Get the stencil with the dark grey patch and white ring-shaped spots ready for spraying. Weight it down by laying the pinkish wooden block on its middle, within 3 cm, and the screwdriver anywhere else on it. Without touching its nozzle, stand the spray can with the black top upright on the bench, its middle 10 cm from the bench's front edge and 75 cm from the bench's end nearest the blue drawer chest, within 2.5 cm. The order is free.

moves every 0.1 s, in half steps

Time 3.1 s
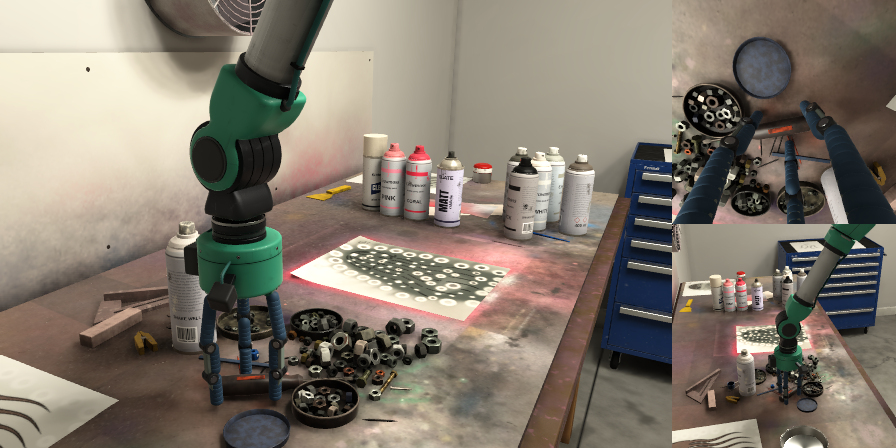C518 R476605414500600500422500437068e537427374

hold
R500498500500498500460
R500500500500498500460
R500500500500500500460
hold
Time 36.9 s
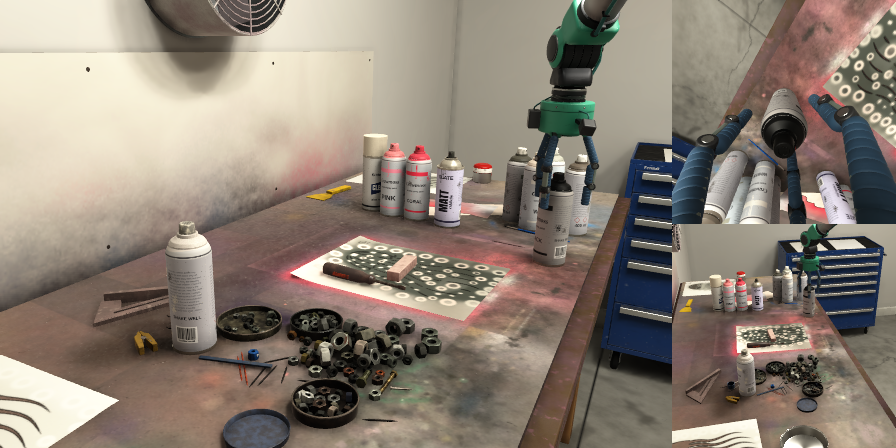C518 R617575539500600500433500426101e620433432

R498442500
R500422500500500500511
R502410498
R500408500500500500509
R500416500
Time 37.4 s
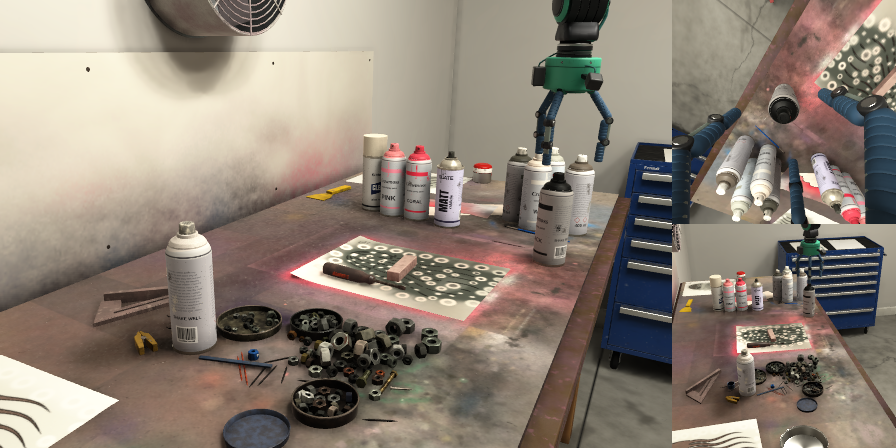C518 R616553540500600501433501426125e620422426

R500434500498500500503
R500456500
R500478500
R500492500
hold
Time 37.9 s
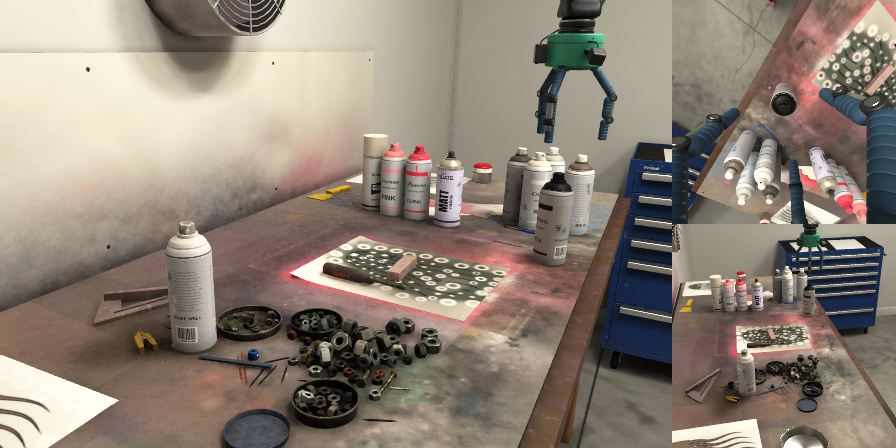C518 R617545539500600500433500426128e620418423

hold
hold
hold
hold
hold
